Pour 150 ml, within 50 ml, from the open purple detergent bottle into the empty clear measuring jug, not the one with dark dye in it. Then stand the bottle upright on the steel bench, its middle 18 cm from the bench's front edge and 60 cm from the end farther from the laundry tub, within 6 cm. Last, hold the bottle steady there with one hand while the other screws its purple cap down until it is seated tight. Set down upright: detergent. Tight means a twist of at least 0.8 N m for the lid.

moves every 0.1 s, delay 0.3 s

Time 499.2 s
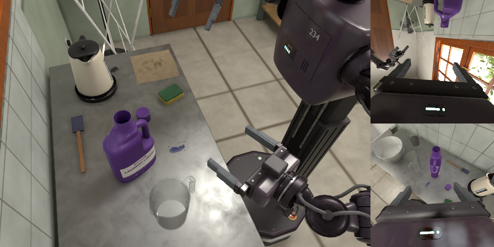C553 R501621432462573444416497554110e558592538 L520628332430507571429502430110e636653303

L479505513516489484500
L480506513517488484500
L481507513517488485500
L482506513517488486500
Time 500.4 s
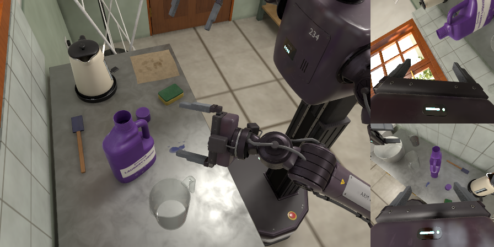C553 R501621433462573444416497554110e558592538 L494637349409519537496585448110e619664305

L490510515517485490500e473516519
L491510515518484491500e474518524
L492511515518484491500
L493511515517484491500
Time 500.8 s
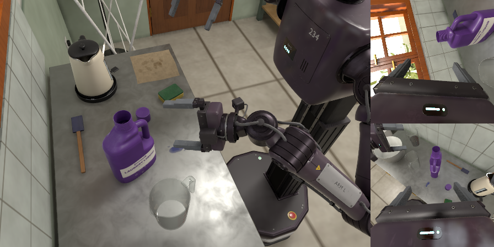C553 R501621433462573444416497554110e558592538 L488641355406526522521595475110e608669310

L494511516517483492500
L494512516517483492500
L496514517517483492500
L496514518517483493500
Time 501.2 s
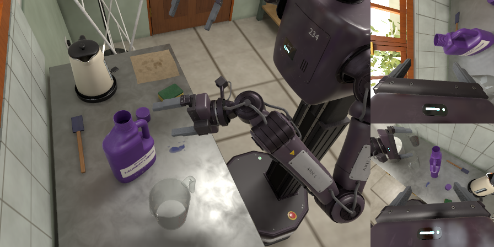C553 R501621433462573444416497554110e558592538 L484646362407535507536593509110e597676321

L496515517517482494500
L497516517517482495500
L497517519517482497500
L497517519517481498500
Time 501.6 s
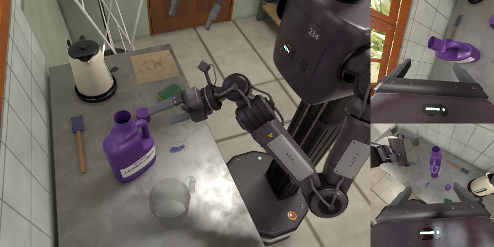C553 R501621433462573444416497554110e558592538 L481653371411546494539581543110e588675324

L497517518516481499500
L497518519515481501500
L497518518515480503500
L497518516515480505500
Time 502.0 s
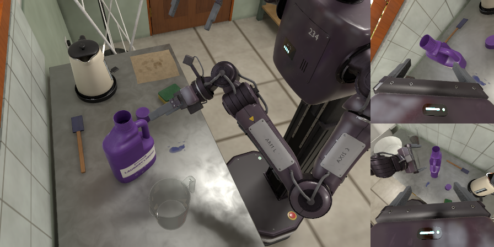C553 R501621433462573444416497554110e558592538 L479661379418553481525564572110e574665320

L497518514513480507500
L496517513512479508500
L496516512512480509500
L497515511510480511500
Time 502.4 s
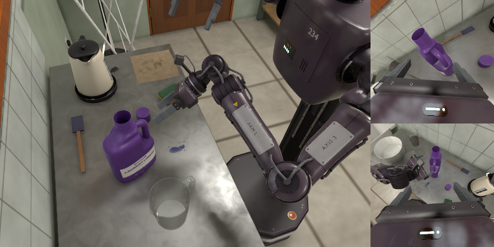C553 R501621433462573444416497554110e558592538 L477669387422554468496547588110e560656323

L498514509509480513500
L497513507509481515500
L497512505507483515500
L499511505506484515500
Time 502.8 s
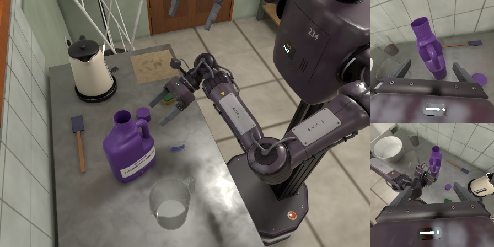C553 R501621433462573444416497554110e558592538 L474677392427548452461529588110e549648333

L500509504505487513500
L500506503504491510500
L500503501503494506500
L501501500501498502500
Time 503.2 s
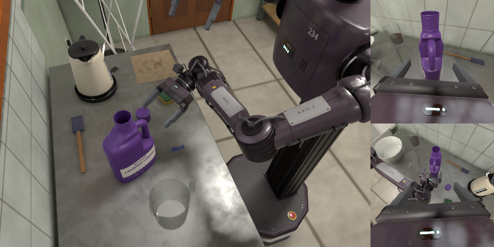C553 R501621433462573444416497554110e558592538 L473682395431537438435507576110e543643346

hold
hold
hold
hold
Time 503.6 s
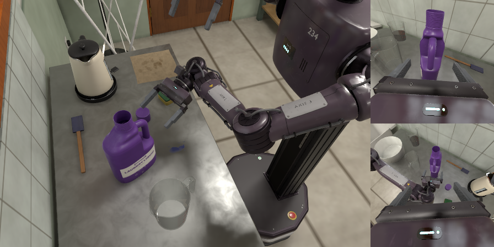C553 R501621433462573444416497554110e558592538 L472684395433534434430500571110e542643351

hold
L503499499
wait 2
L500499498
L492502490
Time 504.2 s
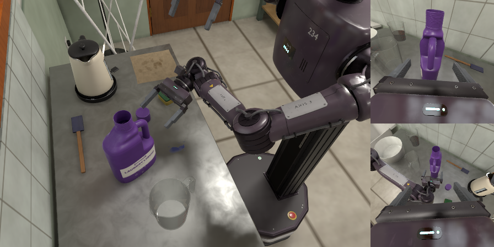C553 R501621433462573444416497554110e558592538 L473684395433534434430500571110e542643351

L484505481
L480507476
L479507476500501500500
L479506477
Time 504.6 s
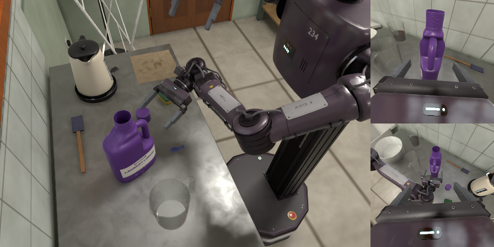C553 R501621433462573444416497554110e558592538 L471684394433534434430500571110e542643350

L480505479
L483504481
L486503484
L493501490
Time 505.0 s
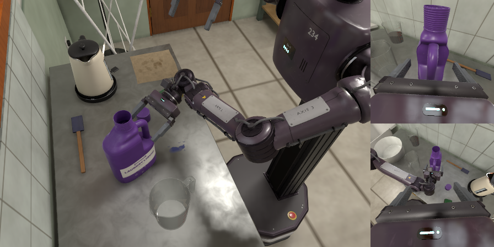C553 R501621433462573444416497554110e558592538 L461688383433534434430501572110e544645346

hold
hold
L501499500500500501460
hold
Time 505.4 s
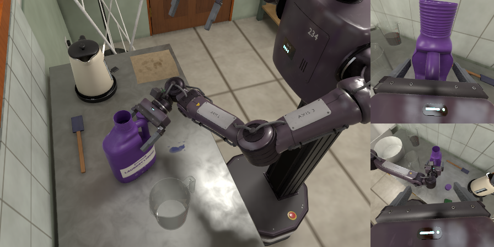C553 R501621433462573444416497554110e558592538 L454689377433534434430501572110e545647345

hold
hold
hold
hold
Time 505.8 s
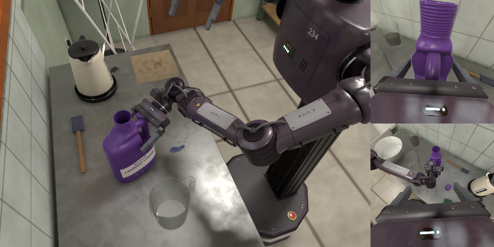C553 R501621433462573444416497554110e558592538 L454689377432534434430500572110e545647345

L502499500
hold
hold
L502487500
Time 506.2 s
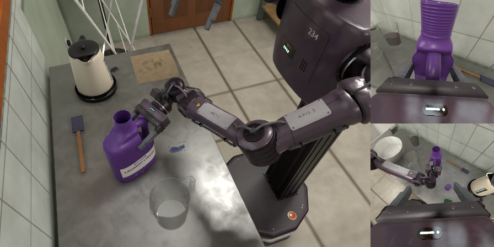C553 R501621433462573444416497554110e558592538 L454689377432534434430500572087e545647345

L503475499501501501500
L505473495506502505500
L509479492510503508500
L511487490512504510500
L512495489512504511500
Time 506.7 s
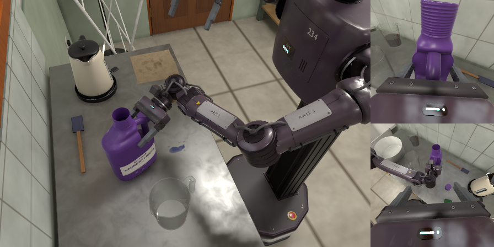C553 R500621433462573444416497554110e558592538 L454685377432535435431500572087e544645343

L512498490512504510500
L512498491512504510500
L512499491513504511500
L512500490513505511500
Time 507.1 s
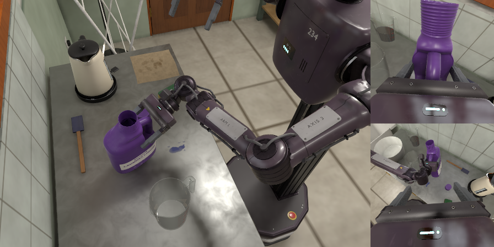C553 R501621433462573444416497554110e558592538 L459680373424536447437477574087e548642330

L513500489513505510500
L513501489513504510500
L512503490513504511500
L511504491513504511500
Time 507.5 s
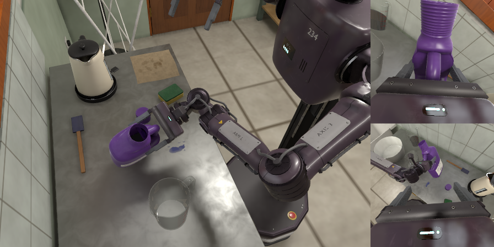C553 R501621433462573444416497554110e558592538 L463680369415534460448453572087e554640319

L511503491514503510500e509499490
L510501491514502510500e509502492
L508499491514501510500e509504493
L508499493514501510500e509505494
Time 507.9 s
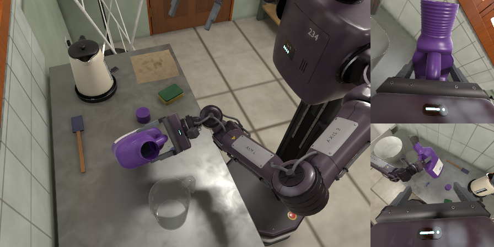C553 R501621433462573444416497554110e558592538 L468682365408527473462433564087e559638312

L506498495512500508500
L504498496509499506500
L502497498506500504500
hold
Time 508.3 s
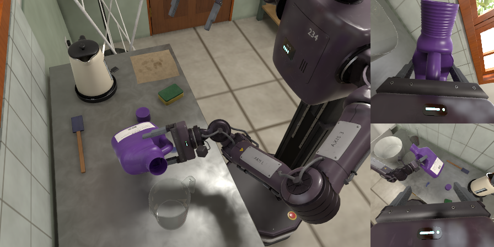C553 R501621433462573444416497554110e558592538 L471683362404519481474417549087e563639308

L502497500502500502500
hold
hold
L501496500508500506500
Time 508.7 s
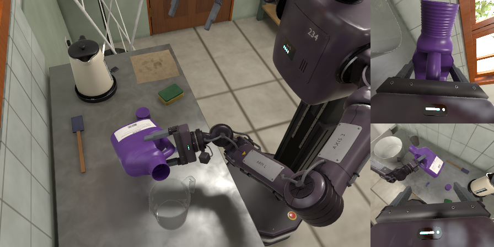C553 R501621433462573444416497554110e558592538 L472683361403517482477412542087e565640307

L501495501515500509500
L501494502517500510500e502507502
L501493501517500510500
L502493501516500510500
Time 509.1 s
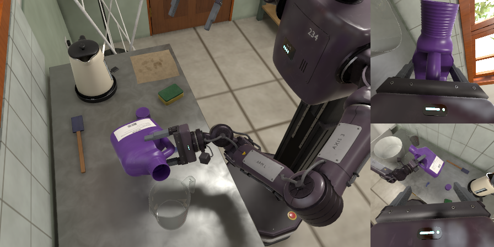C553 R501621433462573444416497554110e558592538 L471683361403515483480410538087e565641308

L503493499516500509500
L503492498517500509500e511514500
L503490496516500509500e513516500
L503493497509500506500e508511501
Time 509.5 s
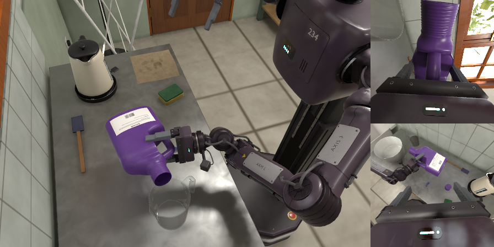C553 R501621433462573444416497554110e558592538 L471681361401506485492401515087e566645309

L502496499
L501498500501500502500
L501498500
hold
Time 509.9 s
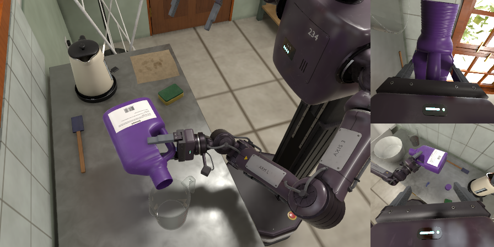C553 R501621433462573444416497554110e558592538 L472679360401498486502400495087e570650309

hold
hold
L502497500
L502496500
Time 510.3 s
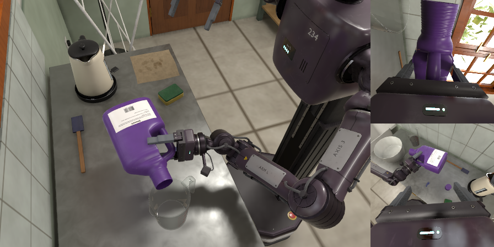C553 R501621433462573444416497554110e558592538 L472679361401498486503400495087e570651309

hold
hold
hold
hold
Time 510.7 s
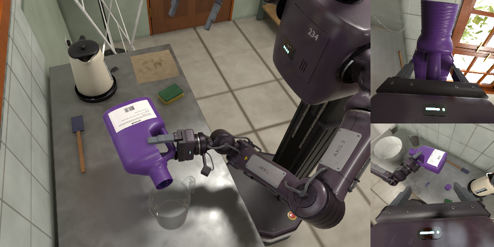C553 R501621433462573444416497554110e558592538 L472679361401498486503400495087e570651309

hold
hold
L502496499504500503500
L503494498506500504500e504505500
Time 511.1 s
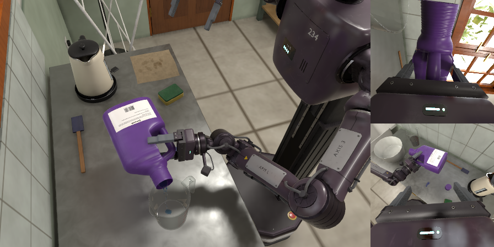C553 R501621433462573444416497554110e558592538 L472679361401498486503400495087e570651309

Le504504500
hold
hold
hold
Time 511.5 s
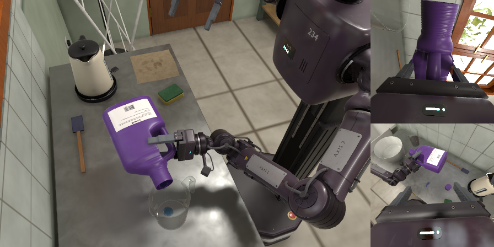C553 R501621433462573444416497554110e558592538 L472678360401497486505401491087e571651309

hold
hold
hold
hold
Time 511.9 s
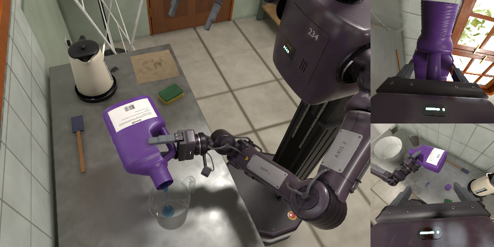C553 R501621433462573444416497554110e558592538 L472678360401496486505401491087e572652309

hold
hold
hold
hold
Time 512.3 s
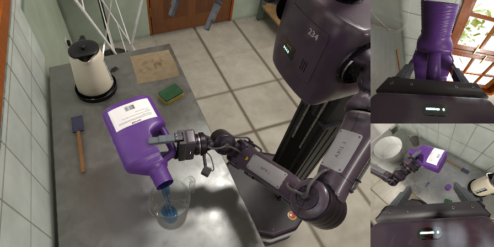C553 R501621433462573444416497554110e558592538 L472678360401496486505401490086e572652309

hold
hold
hold
hold
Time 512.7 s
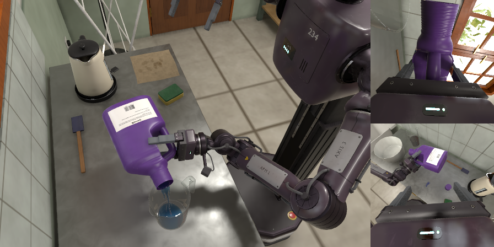C553 R501621433462573444416497554110e558592538 L472678360401496486505401491086e572652309

hold
hold
hold
hold
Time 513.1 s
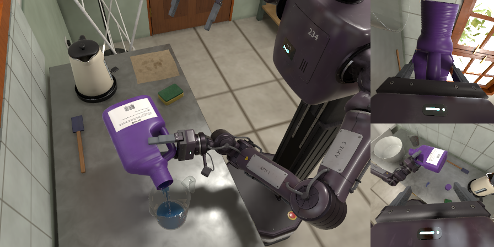C553 R501621433462573444416497554110e558592538 L472678360401496486505401491086e572652309

hold
hold
hold
hold
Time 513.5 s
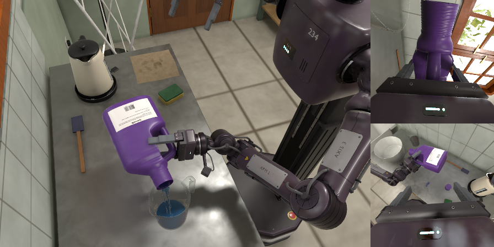C553 R501621433462573444416497554110e558592538 L472678360401496486505401490086e572652309

hold
hold
hold
hold
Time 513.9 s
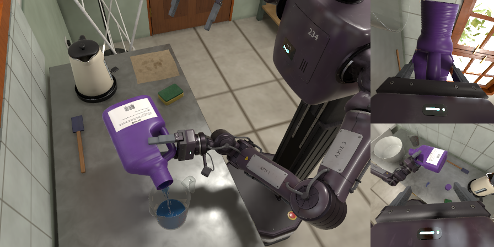C553 R501621433462573444416497554110e558592538 L472678360401496486505401490086e572652309

hold
hold
hold
hold
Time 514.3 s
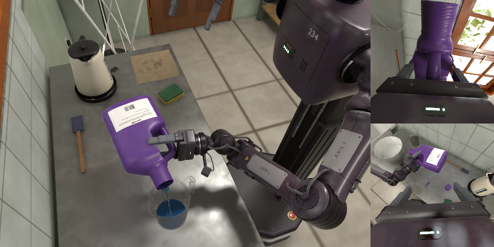C553 R501621433462573444416497554110e558592538 L472678360401496486505401490086e572652309

hold
hold
hold
hold
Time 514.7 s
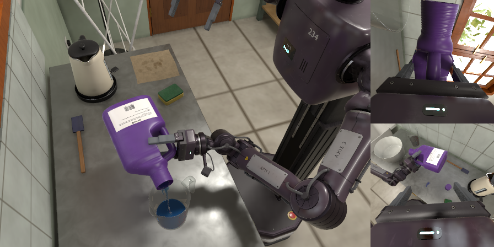C553 R501621433462573444416497554110e558592538 L472678360401496486505401490086e572652309

hold
hold
hold
hold
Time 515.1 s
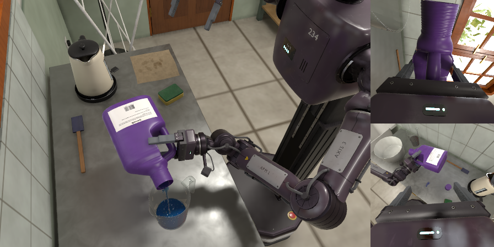C553 R501621433462573444416497554110e558592538 L472678360401496486505401490086e572652309

hold
hold
hold
hold
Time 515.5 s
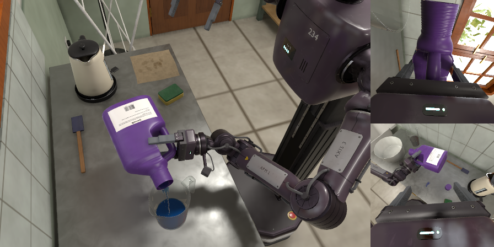C553 R501621433462573444416497554110e558592538 L472678360401496486505401490086e572652309

hold
L502496499502500502500e502503501
L502494499504500503500e505505500
L502495499
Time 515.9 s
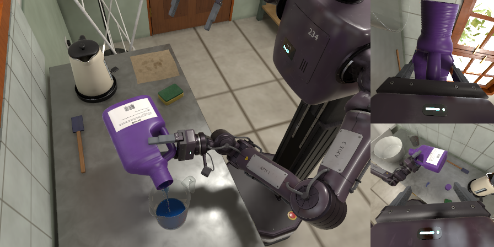C553 R501621433462573444416497554110e558592538 L472678360401496486505401490086e572652309

hold
hold
hold
hold
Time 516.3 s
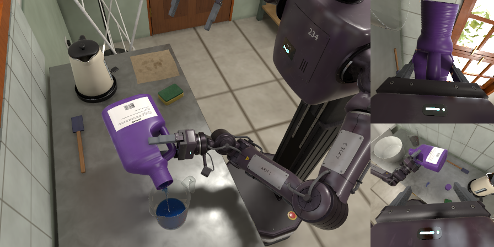C553 R501621433462573444416497554110e558592538 L472677360401495486507401487086e573653309

hold
hold
hold
Le504505501
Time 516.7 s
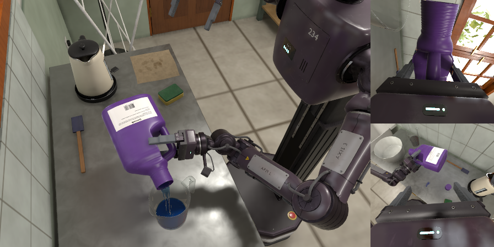C553 R501621433462573444416497554110e558592538 L472677360401495486507401487086e573653309

hold
Le505506501
hold
R502501500500500500497
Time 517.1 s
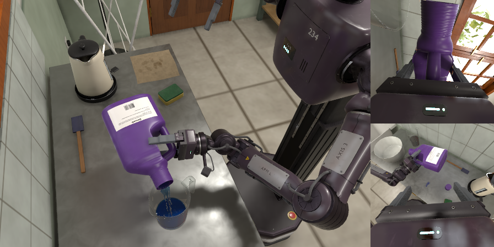C553 R501621433462573444416497554110e558592538 L472677360401495486507401487086e574654309

R500512500497498498500 L501501501496500499500
R497523500495496495494 L500506502490500496500
R495530501494494493500 L498508503486500493500
R495534501493493492491e473573493 L499506503485500493500
